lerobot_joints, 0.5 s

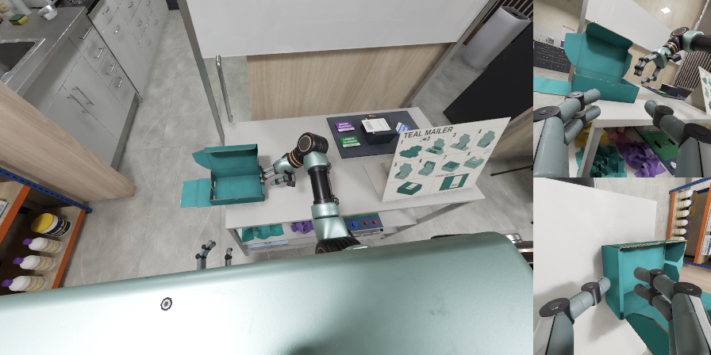R joints 10 -8 94 27 -102 -84, 466 -58 104, -1 56 -83, -2 83 56, 28, tips 0 -24 145, 12 22 147, -12 22 146. L joints -45 0 83 151 -63 -58, 247 136 72, 90 -43 12, -44 -86 25, 55, tips 0 37 145, 12 -35 147, -12 -35 147. Torso joints 830. Base. Head -7 60. Camera 117 -8 754, 49 -6 -87, -12 -99 0
{"right_j1.pos": 9.8, "right_j2.pos": -8.3, "right_j3.pos": 93.9, "right_j4.pos": 26.8, "right_j5.pos": -102.2, "right_j6.pos": -83.5, "right_grip.pos": 23, "right_thumb_x.pos": 0.0, "right_thumb_y.pos": -23.5, "right_thumb_z.pos": 145.0, "right_index_x.pos": 11.5, "right_index_y.pos": 22.2, "right_index_z.pos": 146.6, "right_middle_x.pos": -11.5, "right_middle_y.pos": 22.0, "right_middle_z.pos": 146.2, "left_j1.pos": -44.9, "left_j2.pos": -0.3, "left_j3.pos": 83.2, "left_j4.pos": 151.0, "left_j5.pos": -62.5, "left_j6.pos": -58.2, "left_grip.pos": 43, "left_thumb_x.pos": 0.0, "left_thumb_y.pos": 36.9, "left_thumb_z.pos": 145.3, "left_index_x.pos": 11.5, "left_index_y.pos": -34.9, "left_index_z.pos": 146.6, "left_middle_x.pos": -11.5, "left_middle_y.pos": -34.8, "left_middle_z.pos": 146.7, "t1.pos": 829.9, "forward.pos": 0.0, "left.pos": 0.0, "turn_left.pos": 0.0, "pan.pos": -6.9, "tilt.pos": 60.3}

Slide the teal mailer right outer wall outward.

{"right_j1.pos": 8.3, "right_j2.pos": -7.5, "right_j3.pos": 84.8, "right_j4.pos": 32.2, "right_j5.pos": -91.2, "right_j6.pos": -86.1, "right_grip.pos": 18, "right_thumb_x.pos": 0.0, "right_thumb_y.pos": -21.1, "right_thumb_z.pos": 145.0, "right_index_x.pos": 11.5, "right_index_y.pos": 20.7, "right_index_z.pos": 146.5, "right_middle_x.pos": -11.5, "right_middle_y.pos": 19.9, "right_middle_z.pos": 145.7, "left_j1.pos": -45.0, "left_j2.pos": -0.3, "left_j3.pos": 83.2, "left_j4.pos": 151.0, "left_j5.pos": -62.5, "left_j6.pos": -58.2, "left_grip.pos": 43, "left_thumb_x.pos": 0.0, "left_thumb_y.pos": 36.7, "left_thumb_z.pos": 145.3, "left_index_x.pos": 11.5, "left_index_y.pos": -35.2, "left_index_z.pos": 146.7, "left_middle_x.pos": -11.5, "left_middle_y.pos": -35.1, "left_middle_z.pos": 146.7, "t1.pos": 829.9, "forward.pos": 0.0, "left.pos": 0.0, "turn_left.pos": 0.0, "pan.pos": -7.0, "tilt.pos": 60.3}
